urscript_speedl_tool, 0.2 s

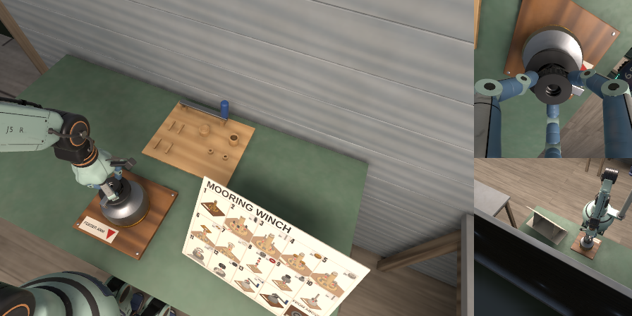R -319 685 316, 1 100 0, -46 1 -89, 43, tips 0 -29 146, 26 15 146, -26 14 146. Base. Camera 867, 3 86 51, 100 -4 0

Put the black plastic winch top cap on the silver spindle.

speedl(in_tool([0.002, 0.002, 0.003, -0.02, -0.01, 1.93]), a=5)
rq_move(204)
set_thumb([0.000, 0.000, 0.000])
set_index([0.000, 0.000, 0.000])
set_middle([0.000, 0.000, 0.000])
set_base([0.000, 0.000, 0.00])
